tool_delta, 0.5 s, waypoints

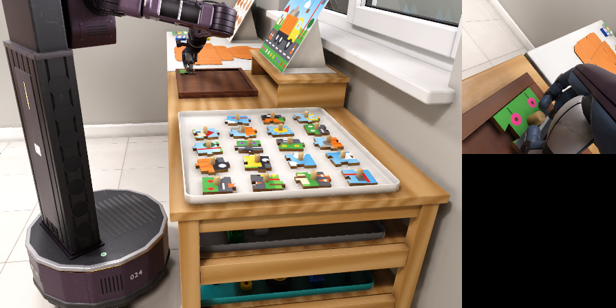R -165 394 1594, -2 100 4, -41 -5 91, 13, tips 14 22 90, 14 57 92, 5 37 62, -9 35 53, -18 32 49. Base. Camera 1161, 1 43 90, 100 -2 0

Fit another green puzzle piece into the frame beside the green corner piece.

R500502462501501499501t500500500i500501499m500500500r500499503l500500500 B500500500
